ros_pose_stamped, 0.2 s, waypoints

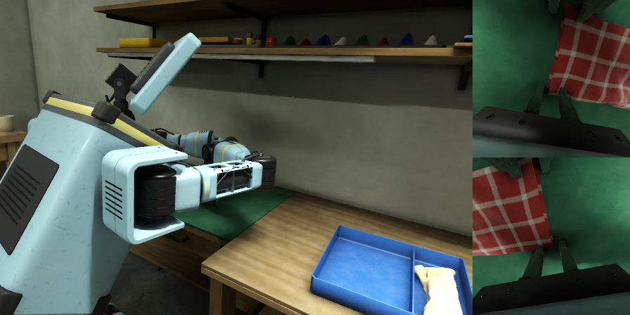R 505 20 14, -1 7 -100, 23 -97 -7, 30. L 629 49 14, -1 8 -100, -19 98 8, 29. Base. Camera -281 -788 513, 73 63 -27, 66 -75 5
right_pose: {position: {x: 0.5046, y: 0.0202, z: 0.0138}, orientation: {x: -0.993, y: -0.117, z: 0.000, w: 0.035}}
right_gripper: {position: 0.0299}
left_pose: {position: {x: 0.6286, y: 0.0495, z: 0.0140}, orientation: {x: 0.098, y: -0.994, z: -0.041, w: 0.003}}
left_gripper: {position: 0.0287}
base: {forward: 0.0000, left: 0.0000, turn_left: 0.000}

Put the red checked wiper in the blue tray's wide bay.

right_pose: {position: {x: 0.5040, y: 0.0221, z: 0.0107}, orientation: {x: -0.992, y: -0.117, z: 0.001, w: 0.036}}
right_gripper: {position: 0.0228}
left_pose: {position: {x: 0.6280, y: 0.0514, z: 0.0109}, orientation: {x: 0.098, y: -0.994, z: -0.042, w: 0.004}}
left_gripper: {position: 0.0227}
